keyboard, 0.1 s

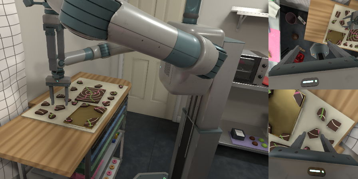R -394 586 1044, 0 100 0, -99 0 -10, 69. L -265 222 707, 0 100 0, -14 0 99, 128. Base. Camera 634, 4 40 92, 100 -10 0

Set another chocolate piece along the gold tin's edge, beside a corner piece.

R> f4
